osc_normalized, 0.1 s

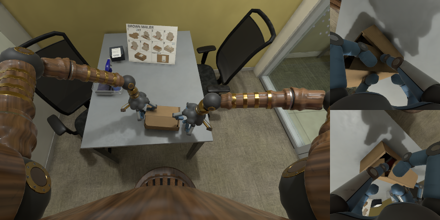R 474 -118 162, 7 33 -94, 4 94 33, 14, tips 0 0 179, 34 0 132, 0 34 132, -35 0 132. L 571 138 91, -15 -22 -96, 4 97 -23, 11, tips 0 -3 177, 35 0 132, 0 -34 132, -34 0 132. Base. Head 0 62. Camera 101 -1 1005, 47 0 -88, 0 -100 0

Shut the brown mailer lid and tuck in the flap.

[-0.028, 0.067, 0.018, 0.009, -0.064, -0.005, 0.86, 0.000, 0.000, 0.000, 0.000, 0.000, 0.000, 0.000, 0.000, 0.000, 0.000, 0.000, 0.000, 0.000, 0.000, 0.000, 0.000, 0.000, 0.000, 0.73, 0.000, 0.000, 0.000, 0.000, 0.000, 0.000, 0.000, 0.000, 0.000, 0.000, 0.000, 0.000, 0.000, 0.000, 0.000, 0.000, 0.000]
